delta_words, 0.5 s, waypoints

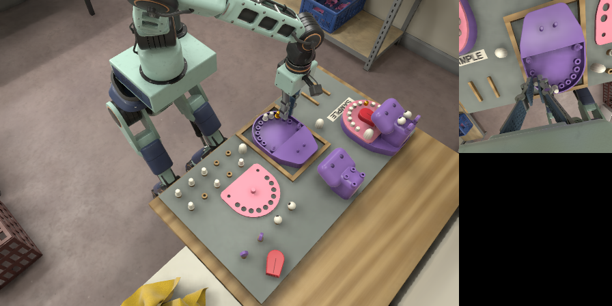R 173 792 644, 0 100 0, -71 0 -71, 12. Base. Camera 865, 0 85 53, 100 0 0

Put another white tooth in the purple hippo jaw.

R down 9 tipaway 0 close 12 B500500500
